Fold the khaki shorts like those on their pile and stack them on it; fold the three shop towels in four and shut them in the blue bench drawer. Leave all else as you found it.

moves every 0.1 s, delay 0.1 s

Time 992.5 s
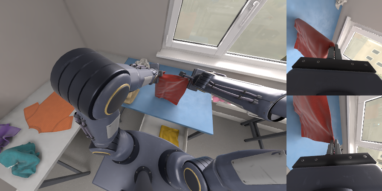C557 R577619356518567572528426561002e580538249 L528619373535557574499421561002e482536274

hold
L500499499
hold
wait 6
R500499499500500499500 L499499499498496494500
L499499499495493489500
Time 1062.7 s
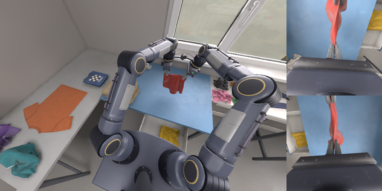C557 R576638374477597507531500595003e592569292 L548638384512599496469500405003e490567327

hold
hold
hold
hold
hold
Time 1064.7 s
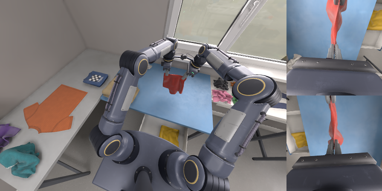C557 R576638374477597507531500595003e592569292 L547638384512599496469500405003e494566324

Le518502491
Le518503491
Le517504491
Le518505492
Le518506492
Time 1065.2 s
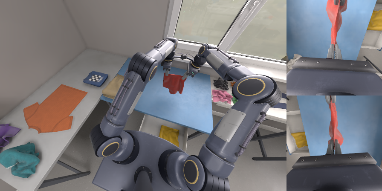C557 R576638374477597507531500595003e592569292 L548638384512599496469500405003e503567318

Le517507493
Le517509494
Le517510494
R501506498 L501506498
R504516497501500500500 L503516498501500500500
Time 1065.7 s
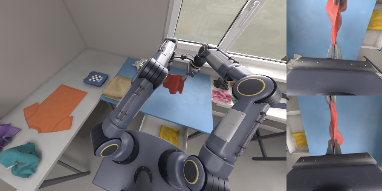C557 R576639374477597507531500595003e593569292 L548639384512599496469500405003e511570314

R506522497502501499500 L504523497502500499500
R505522498503501499500 L504522497503500499500
R502519497504501499500 L501519496504499499500
R499517495504501499500 L499517495504499499500
R498515491505502498500 L497515492505500498500e506496489
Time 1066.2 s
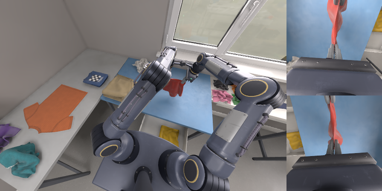C557 R578649373478597512532496595003e595570291 L549649383513599501469505405003e513570312

R496513489506502498500 L496513490506500498500
R495512487506502498500 L495512487507499498500
R495513486506502498500 L494513486507499498500
R495512486507501498500 L494513486506499498500
R495513486507501497500 L494512487506499498500
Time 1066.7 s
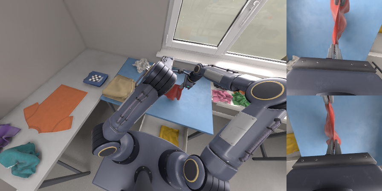C557 R576657368482596523535484592003e597565286 L548657377517598512471516406003e515565304

R495512485506502497500 L494512486507499498500
R495512485506502498500 L494513485507499498500
R494513484506502498500 L494513484507499498500
R494512485506502498500 L494512484506499498500
R494512485507502497500 L494513485506499498500
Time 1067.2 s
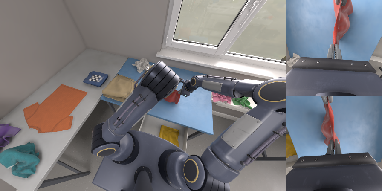C557 R574664360487593535537472589003e596560281 L545664370520595524473529408003e514560297

R495513485507502497500 L494513485507499498500
R495513485507502498500 L494514485508499498500
R494514485507502498500 L495514486508499498500
R494516485507502497500 L494515486508499497500
R494516486508502497500 L494516487508499497500
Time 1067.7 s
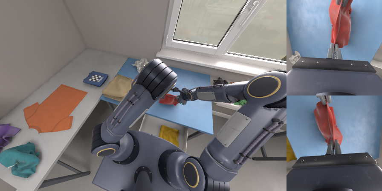C557 R571673352493587548539458582003e581554284 L542673361524589538477544413003e509556298

R494515487508502497500 L494516487508499498500
R496515487508502497500 L494516487508499498500e480505532
R497514488508502497500e453513522 L495514488508499497500
R497514489507502497500e460517521 L496513490507499497500
R497513490507502497500 L497513490507499498500
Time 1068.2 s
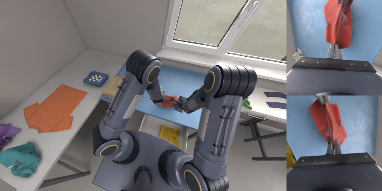C557 R569681345499580560539445574003e557559295 L540682355527582551481556420003e501560312

R498513491507502497500 L498513491507499498500
R498512492506502498500 L498511491506500498500
R497512492505502498500 L497511492505500498500
R497511492505501498500 L497511492505499498500
R498510493505501498500 L498511493505499498500
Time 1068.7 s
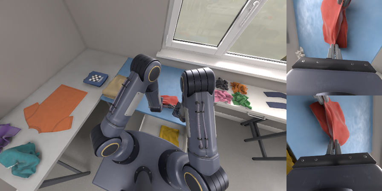C557 R568688341504573568539436567003e545570303 L539688351529575560484565426003e505568318

R498510493505501499500 L498511494505499499500
R498510494505502499500 L497510494505499499500
R498510494505502499500 L498509495505500498500e507518509
R498509495504501498500 L498508496504500498500e502518512
R499506497 L498506497e501513508
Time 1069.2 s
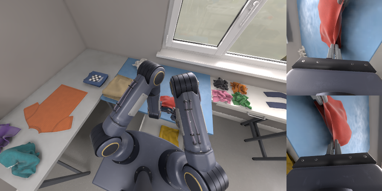C557 R567694338507567574539430560003e540581309 L538694348531569566487572432003e509577322

L499503497501500500500e501506503
R500500499501500500500 L500500499501500500500
hold
hold
hold
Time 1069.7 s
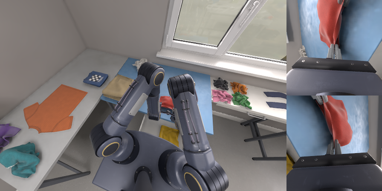C557 R567694338508566575538429559003e539582309 L538694348531568567487573432003e510578322

Le496501504
Le491503510
hold
hold
hold
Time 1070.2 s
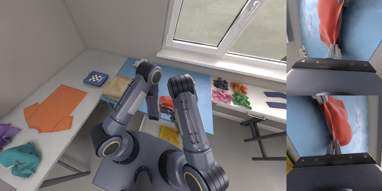C557 R567694338508566574538429559003e540582309 L538694348531568567487573432003e508579325

B499500500
B490500500
B476500500
B463500499
B458500499
B464500499
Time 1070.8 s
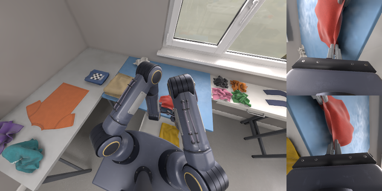C557 R567694338508566575538429559003e539582307 L538694347531568567487573432003e507579323

B477500500
hold
hold
hold
hold
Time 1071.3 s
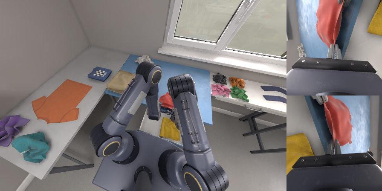C557 R567695338507566574538429559003e539582309 L538695348531568567487572432003e507579325

hold
R500499499500500500510 L500499499500500500506
R500499500500500500513 L500499500500500500513
L499499499
R499498498501500500521 L499498498501499500521
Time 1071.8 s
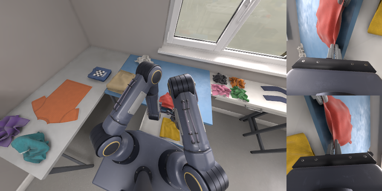C557 R567694338507566574538429559008e540582309 L538694348531568567487572432003e507579325

L499497498
R499498498 L499497497500500500505
R499496497 L499497497
R499495495 L498495495
R499493492499500500500 L497493493499500500500
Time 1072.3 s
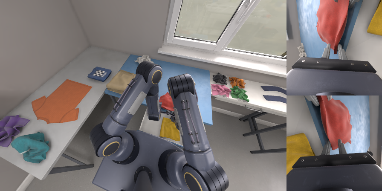C557 R567693337507566575538429559024e539581309 L538693347531568567487573432024e508578324

R499492490498499501500 L496492491
R499490489 L496490490498500501500
R499489487498500501500 L495489489498500501500
R498487485 L494488487498501501500
R498487485498499500500 L494487486498501501500
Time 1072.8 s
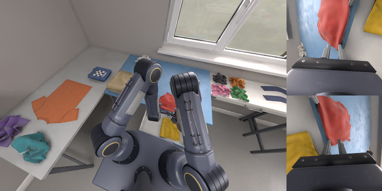C557 R566688332506568573539431561024e541574305 L535688342530570565486570430024e505571321

R499492490498499500500 L496492491
L499497496
hold
hold
hold
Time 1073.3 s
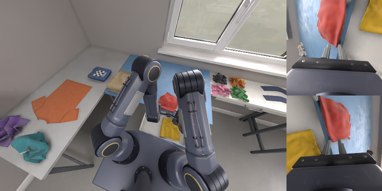C557 R566686329505570571538433563024e541572304 L534686339530571563485569429024e504569319

hold
R499493507495496502506 L499493504494498501506
R499487514489493503510 L498487508488496503510
R500484516486491503500 L499484509486496503500
R499484515485490503514 L499484508485496502506
R499486514486490503500 L499485508486496502500e485478482
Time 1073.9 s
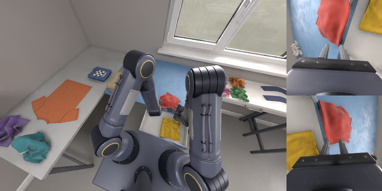C557 R566682334497578562535443574034e551559295 L534682342525580554487559420034e497560316

R500487513487490502504 L499487507487495501504
R500491510490492501500 L500490505490496500500e503488481
R501492510493493499500 L501492504492496500500e501493489
R499494508494494499504e570520483 L500494503494496500504
R500493510494493500500e562526486 L499495502494495500500
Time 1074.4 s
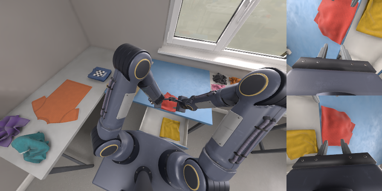C557 R565676341486589543523461589042e583554282 L534676346520590538493540409042e493551307

R498494511493491500500e547527494 L498496501492494500500
R494496511493490500500 L498497500492493499500e475506524
R493498510494490500500 L498500499493493499500e480508520
R493499510494489500500 L499500499494492499500e483509518
R494500510494488500500 L499499499495491499500
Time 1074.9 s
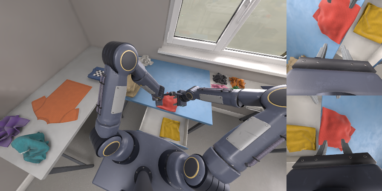C557 R564674347481594528506473596046e606568281 L534674347517595527505527404046e480554318

R494500510495488499500 L500499499495490498500e490506512
R495500509496489498500 L500500499495490498500e489508513
R494499510496488498500 L499501499495490498500
R494500510495488498500 L499500499496490498500
R494500510496487498500 L500500499496489497500
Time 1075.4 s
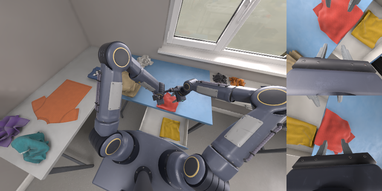C557 R562674353479597514483482597046e607577288 L534674346516596521524517404046e476557322

R493500510496487498500 L500501499496489497500
R493501510496487497500 L500501498496488498500
R493502509497486497500 L500501498497488498500
R492501509498485497500 L500501498497487497500
R492501509498485497500 L500502498497487497500
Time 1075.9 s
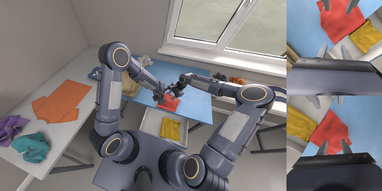C557 R558675358481598502458491590046e602584296 L534675346516597519545510411046e476557323

R491502509498485497500 L500502498498486497500
R492503508498485497500 L501502498499486497500
R492503508499485497500 L501503498499486498500
R491503508499484498500 L501504498499485498500
R490504507499484498500 L501504498499484497500
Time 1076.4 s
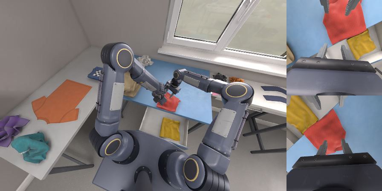C557 R554676363487599493434496575046e595590304 L535676346516597519567504426046e481557321

R490505507500483498503 L501504497500484497500
R490505506501483498500 L501505496500484498500e520498489
R489505506501483498500 L501506496500483499500
R489506506501482498500 L502506497500482499500
R489507505501482499500 L502506497501482499500
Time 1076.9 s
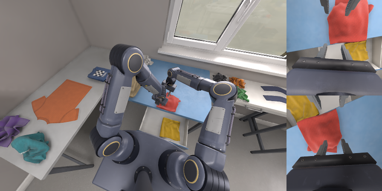C557 R549679367493599490414499550049e588595309 L536680344513596523587501450046e491556315

R491505503501487499500 L501505497501487499500
R496502501501494499500
hold
hold
hold
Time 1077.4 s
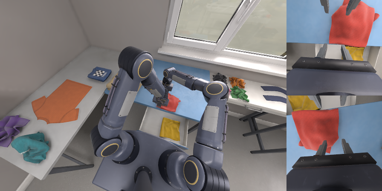C557 R546682369496599490407500536049e585596311 L536681344510596526593500464046e495556313

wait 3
R500499499
hold
hold
R503499503500508500497 L497498500501501500500
R507499506501516500496 L494496500501502500503
R509500507501519500500e503505501 L492495500502502499500
R509501507501518499500 L491495501502503499500
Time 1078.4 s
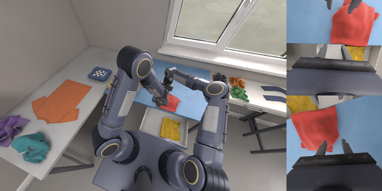C557 R549681371494600492415500553049e586596310 L534680344511596527592500461046e494555311

R508502507501517499500 L490495501502503499500
R507501507501517499496 L489494502503504499500e498494493
R507501506501517500500 L488494502503504499500e500493491
R507501506501516500500 L489493502503504499500
R507502506501515499500 L488493501503504499500
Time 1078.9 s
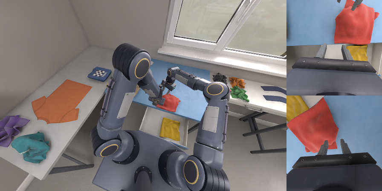C557 R552683375493600495434499575041e586597310 L529678345514594530590500456049e493552308

R506503505501515499497 L487493501503504498500
R506503505501514499500 L487493502503505498500
R506502504500513499500 L487493502503505498500
R505503504500512499500 L487493503504505498500
R505503504501512499500 L486493502504505498500
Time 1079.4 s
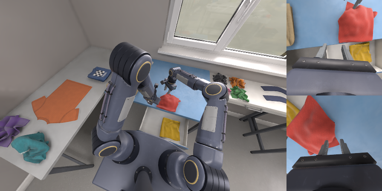C557 R556685378494600497457500590038e586598311 L522674347521592534585500447049e496548298

R505504503501511498500 L486492502504505498500e513500483
R505504503501511498497 L485491503504505498503e506500489
R504505503500510499500 L484491504504506497500
R505506503500510499500 L483490503504506497500
R505507502500509498500 L482489504505506496500
